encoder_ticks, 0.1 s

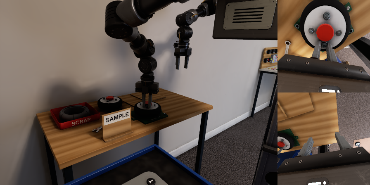R joints 95 44 -116 118 -68 -7 -3, 440 -300 1066, 0 0 -100, -26 -96 0, 70. L joints 72 8 -113 87 -64 -16 101, 445 73 914, 0 0 -100, -93 -37 0, 19. Torso joints 946. Base. Camera -46 770 1255, 59 -75 -30, -79 -62 1
3126,2544,729,3387,1272,1965,2016,70,2873,2133,759,3040,1325,1866,3196,19,946,0,0,2048

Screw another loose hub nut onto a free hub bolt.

3124,2545,728,3386,1273,1964,2014,70,2836,2145,820,3030,1279,1831,3530,29,946,0,0,2048
